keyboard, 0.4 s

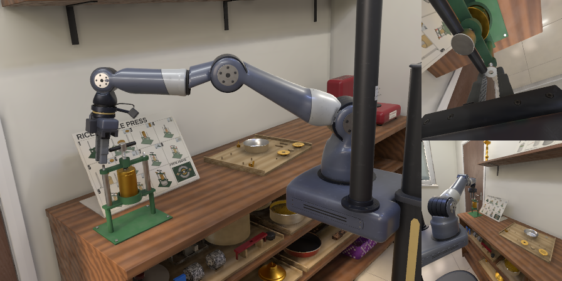R -339 355 1060, -17 98 -11, 58 1 -81, 22. Base. Camera 597, -2 29 96, 100 7 0

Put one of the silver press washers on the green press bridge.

> d1 f13 i1 x9
